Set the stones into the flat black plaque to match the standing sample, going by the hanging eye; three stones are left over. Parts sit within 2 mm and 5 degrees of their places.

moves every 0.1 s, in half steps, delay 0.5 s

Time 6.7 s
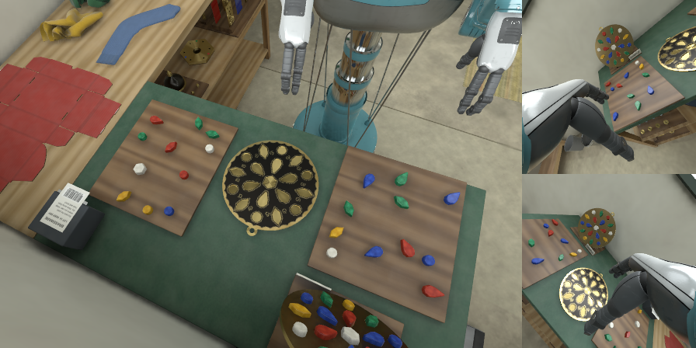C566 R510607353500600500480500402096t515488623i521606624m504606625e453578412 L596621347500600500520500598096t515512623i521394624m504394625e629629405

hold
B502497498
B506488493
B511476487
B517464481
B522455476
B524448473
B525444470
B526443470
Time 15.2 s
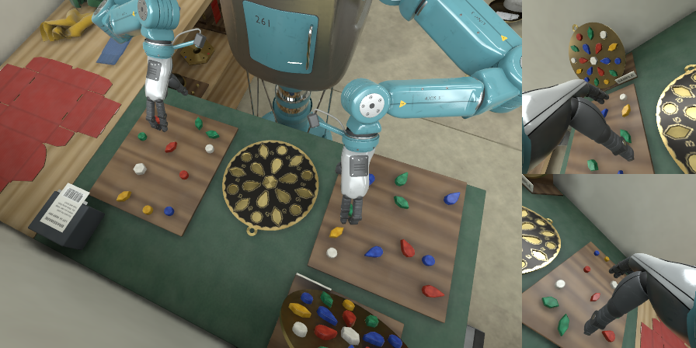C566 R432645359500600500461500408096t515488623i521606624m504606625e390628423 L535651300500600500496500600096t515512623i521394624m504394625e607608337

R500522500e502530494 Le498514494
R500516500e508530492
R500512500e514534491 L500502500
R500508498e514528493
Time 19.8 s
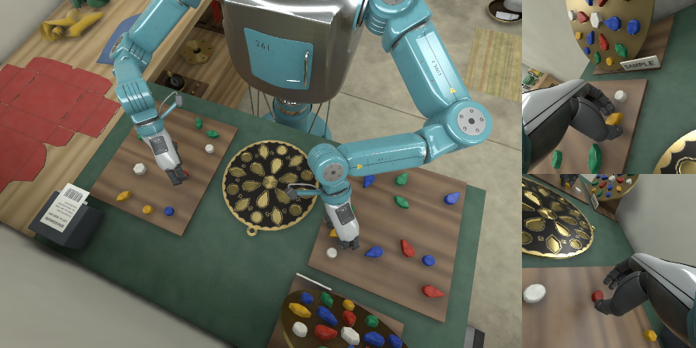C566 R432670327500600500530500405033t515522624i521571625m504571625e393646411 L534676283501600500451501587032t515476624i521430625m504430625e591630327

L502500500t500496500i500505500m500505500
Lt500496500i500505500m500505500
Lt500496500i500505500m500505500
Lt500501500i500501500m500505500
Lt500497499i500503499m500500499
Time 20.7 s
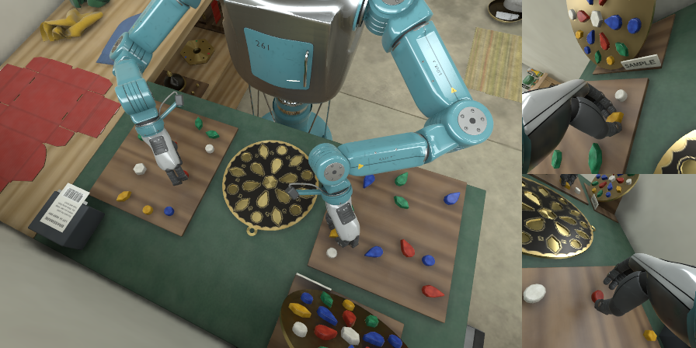C566 R432670327500600500530500405033t515522624i521571625m504571625e393646411 L534677284501600500451501587019t516471625i521437626m504437625e591630327

L496470508500508500500i499507498m500504499e506480496
L491464516500514500500
L481472527502526500500
L474486539502536500500
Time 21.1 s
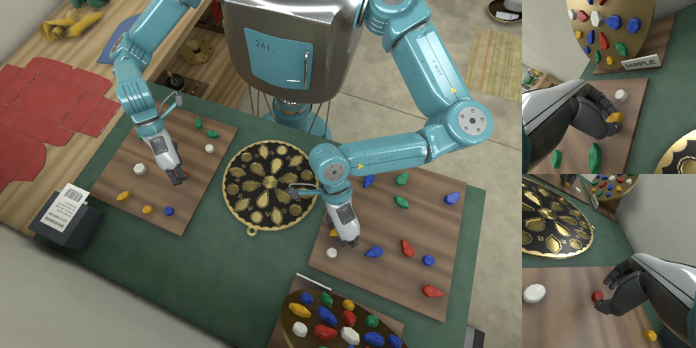C566 R432670327500600500530500405033t515522624i521571625m504571625e393646411 L534677284501600500451501587017t515470624i521439625m504438625e591630327

L468494550500546500500
L465498556500550500500
L463500556502552500500
L465502556502552500500
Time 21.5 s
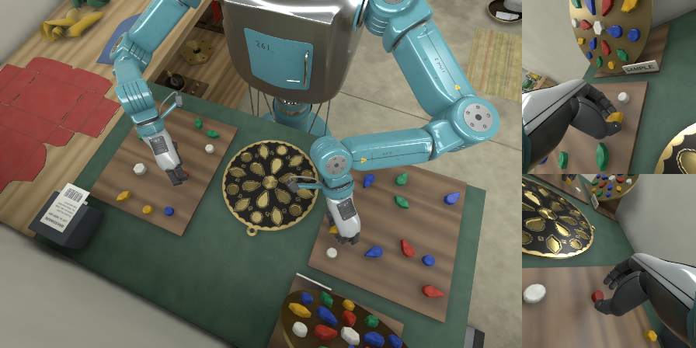C566 R432670327500600500530500405033t515522624i521571625m504571625e393646411 L533671285500600500455501589017t515470624i521438625m504438625e593627327

L465504556502552502500
L465510554502550502500e512496507
L472520545500542500500
L478526535500532500500
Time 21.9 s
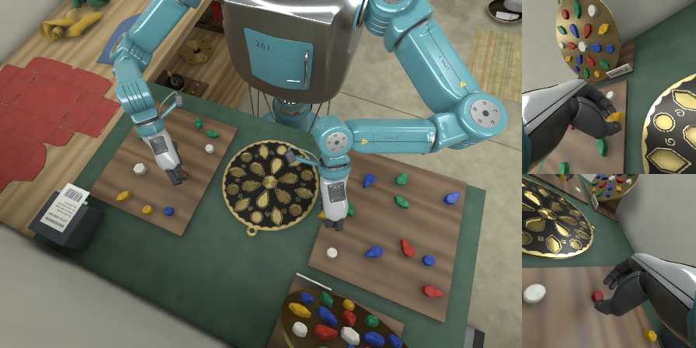C566 R432670327500600500530500405033t515522624i521571625m504571625e393646411 L527669295500600500485500599017t515470624i521439625m504438625e596626328

L485526521502520500500
L491520512502510500500
L498512504500504502500
hold
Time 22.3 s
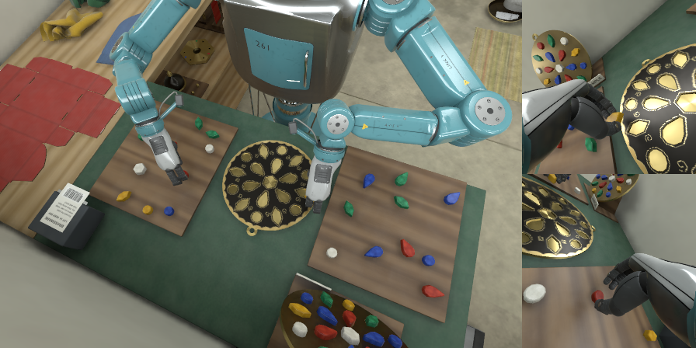C566 R432670327500600500530500405033t515522624i521571625m504571625e393646411 L519670307500600500522500598017t515470624i521439625m504438625e598626330

hold
hold
R502512500500504500500 L498502500500498500500
R506524500500508502500 L498504498500496498500
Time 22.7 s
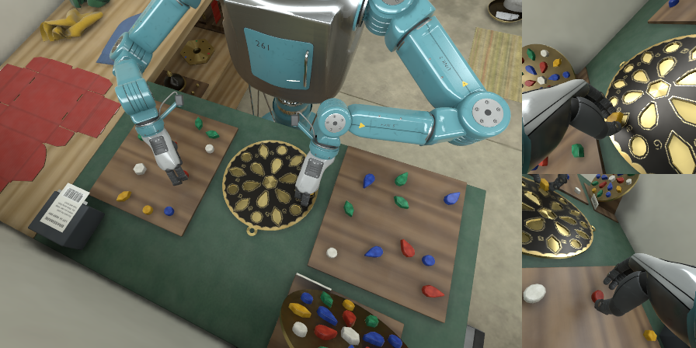C566 R432670327500600500530500405033t515522624i521571625m504571625e393646411 L516675312501600501538499593017t515470624i521439625m504438625e599628330

R506530500 L498510498500496498500
R502528500500504500500 L498514500
R500520500 L500510500
R500508500
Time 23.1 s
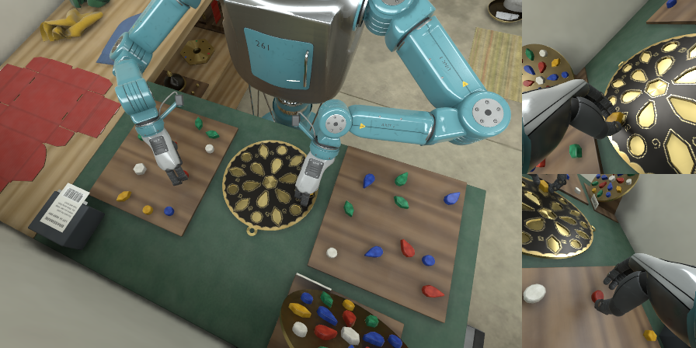C566 R432670327500600500530500405033t515522624i521571625m504571625e393646411 L516676312500600500538500592017t515470624i521439625m504438625e599628331

hold
hold
R496500500t500505500i500495500m500495500 L500502500500494500500t500495499i500503499m500502499
R494500500 L500502500500492500500t500499500i500501500m500501500
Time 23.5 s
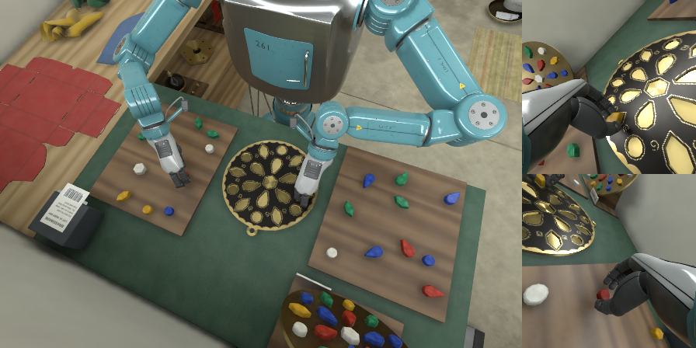C566 R432676327500600500526500403033t515522624i521571625m504571625e395649412 L516677312501600500536499593017t515470624i521439625m504438625e598629330

Rt500505500i500495500m500495500 L500502500500500500500t500501500i500499500m500499500
Rt500505500i500494500m500495500 L500502500500510500500t500501500i500498500m500498500
Rt500504500i500495500m500495500 Lt500502500i500497500m500497500
Rt500504500i500494500m500495500 L500502500500500500500t500503500i500496500m500497500
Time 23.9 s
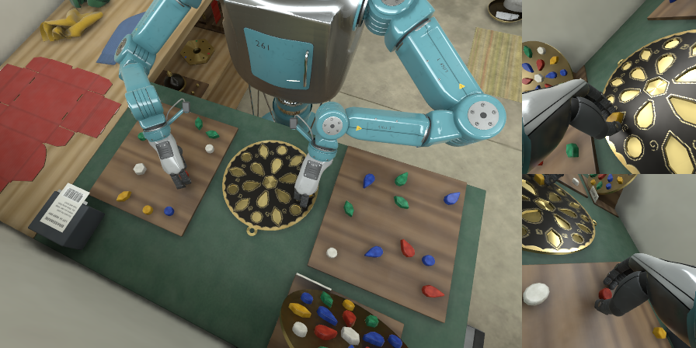C566 R432677327500600500526500403033t515522624i521571625m504571625e395649412 L516678312500600500536500593017t515470624i521439625m504438625e598630331

Rt500502499i500498499m500499499 Lt500507500i500491500m500493500
Rt500506498i500496499m500499499 L500500500t500508500i500491500
Rt501511497i500495498m500498498 L500490500t500507500i500492500
R500498500t501512497i500494498m500497499 L502480500i500495500
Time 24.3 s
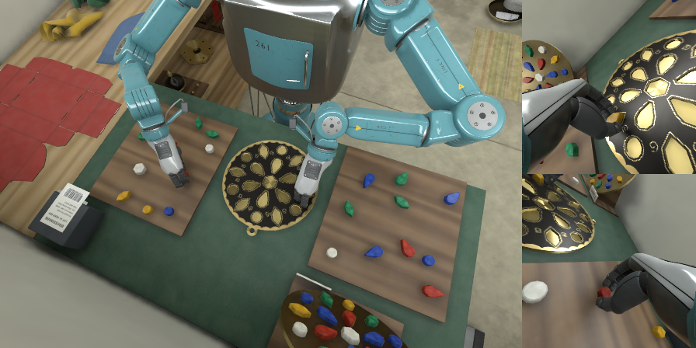C566 R432677327500600500526500403022t515528624i521565626m504565625e394649412 L515678312500600500536500593020t515472624i521438625m504437626e598630331

R500488500i499493498m500496499 L506468498500506500500t500499500i500501500
R502478498 L512464495500512500500t500497500i500503500
R514468491500498500500 L522472491500522500500
R529464481500496500500 L531486485500532500500
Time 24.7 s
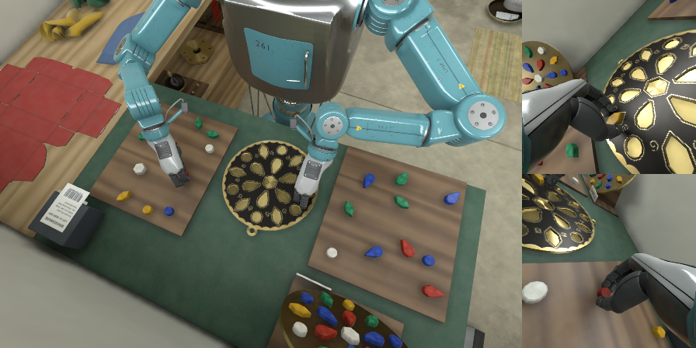C566 R432677327500600500526500403019t515529624i521562626m504563625e394649412 L516678312500600500536500593031t515477624i521430625m504431625e598630331

R554474467500494500500 L539494482500540500500
R576486454500492500500 L543498482500544500500
R593494444500492500500 L545500482502544500500
R601498439500490500500 L545500482502544502500
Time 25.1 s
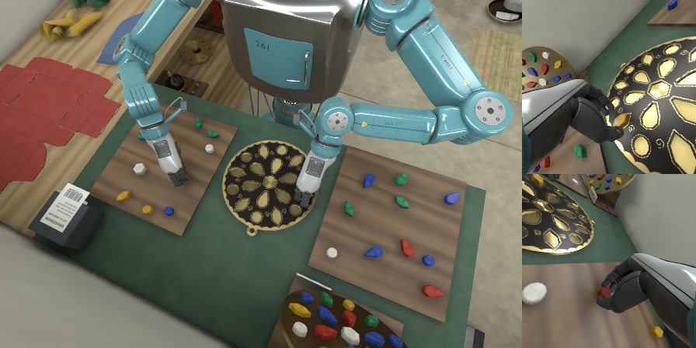C566 R432674327500600500526500403018t516530624i521562626m504563626e394648412 L517672311500600500540500592035t515479624i521428625m504429626e600627331

R605500437500490500500 L545500482500544502500
R605500437498490500500 L547500482500544500500
R605504439498490500500 L545500480500546500500
R601510441498490500500 L543500480500544500500
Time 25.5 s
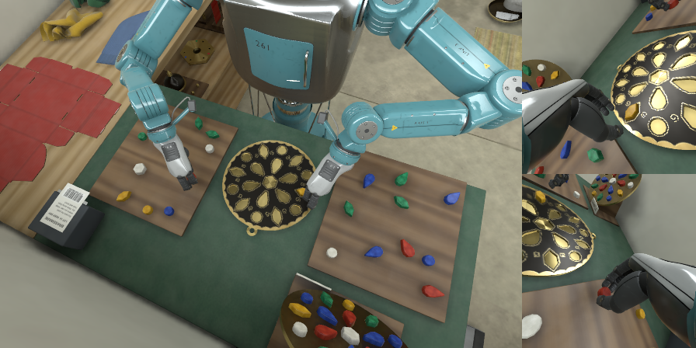C566 R442669321500600500530500405018t516530624i521562626m504563626e400647401 L524670308501600500563500578033t515477624i521429625m504429626e612621338

R585520450498490500500 L539502484500540500500
R564528461e555488473 L535500488500536500500
R539528476498496498500e531492483 L522500491500526500500
R519522487e512494493 L514500495500516500500
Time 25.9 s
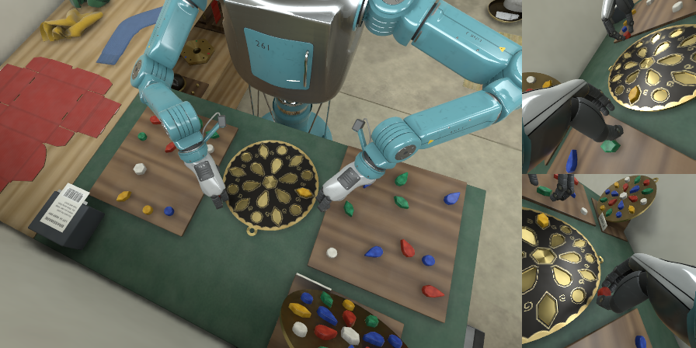C566 R464669308500600501536501407018t516530624i521562626m504563626e415645385 L534670305500600501584499554033t515477624i521429625m504429626e620617346

R504514496 L506500498
R500504498500500500500 L502500500500502500500
R500502500
Rt500510497
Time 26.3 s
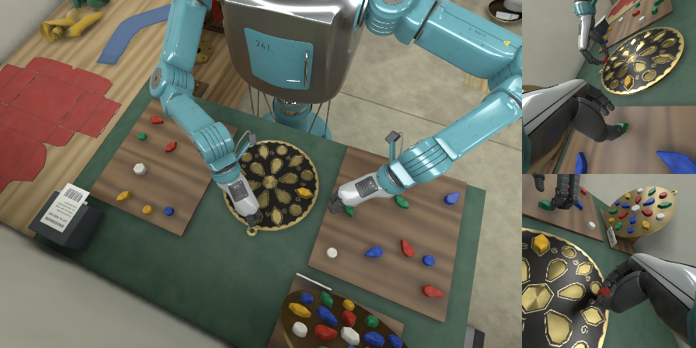C566 R482673297499600501542501409018t516530624i521562626m504563626e431642376 L542670301500600501596500528033t515477624i521429625m504429626e622616348

hold
R500500500498500500500 L500506500
R500504500 L498518500500502500500
R500508500 L498528500
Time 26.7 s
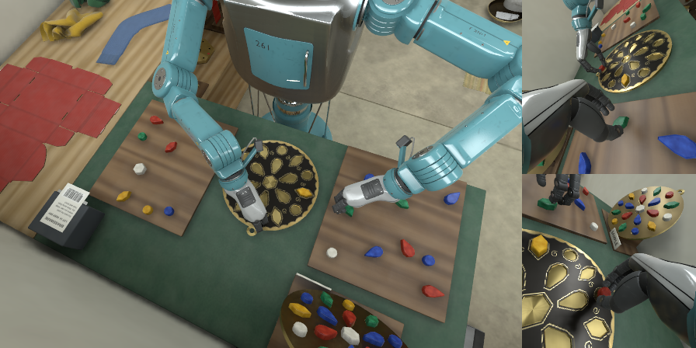C566 R484676296500600501543501410018t516530624i521562626m504563626e433641375 L544670300500600501598500521033t515477624i521429625m504429626e622616348

R500512500 L498532500
R500510500 L500524500
R500506500 L500512500
hold
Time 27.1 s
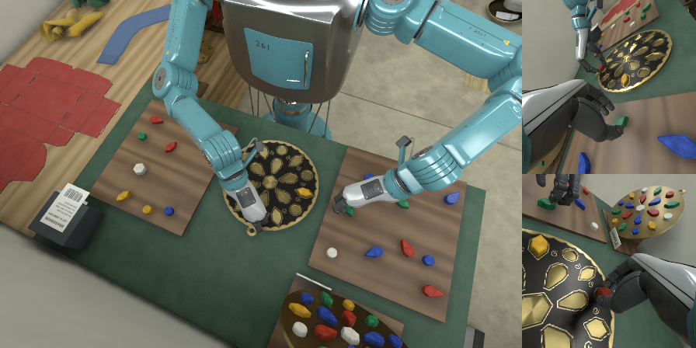C566 R484676296500600500543500410018t515530624i521562626m504563626e433641375 L544671300500600501598500521033t515477624i521429625m504429626e622616348

hold
hold
Rt500505499i500497499m500498499 L500500498t500495500i500505500m500506500
Rt500499500i500499500m500499500 L500500496
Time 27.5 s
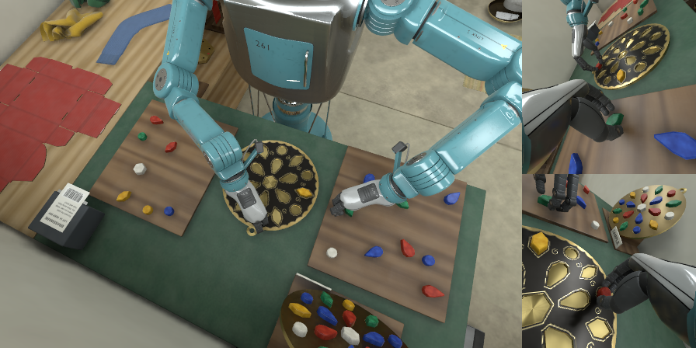C566 R484678296500600500543500410018t515530624i521562626m504563626e433642376 L544676300500600501598500520033t515477624i521429625m504429626e622617347

Ri500501500m500501500 Li500505500m500506500
Rt500499500i500502500m500502500 Lt500496500i500505500m500506500
Rt500499500i500503500m500503500 Lt500496500i500505500m500506500
Rt500498500i500504500m500504500 Lt500496500i500505500m500506500
Rt500493500i500509500m500508500 Lt500501500i500503500m500501499
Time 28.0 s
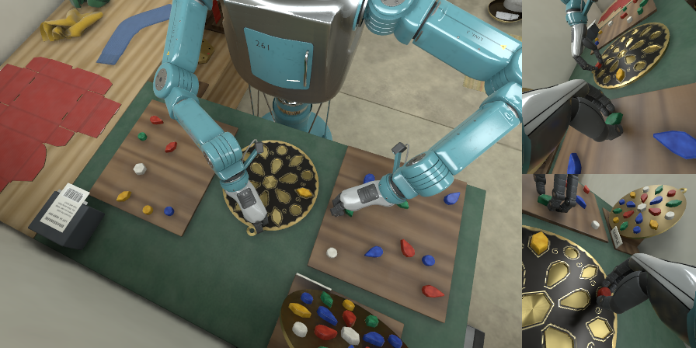C566 R484678296500600500543500410018t515529624i521562625m504563625e433642376 L544677300500600501598500520028t515475624i521432625m504432626e622617347

R500500500t500492500i500509500 Lt500496499i500502499m500502499
R500490500t500493500i500508500m500504500 Lt500491497i500504498m500503498
R498476502i500505500 Lt501487497i500505498
R491462512500498500500t500502500i500499500 L500490500t500489497m500504498
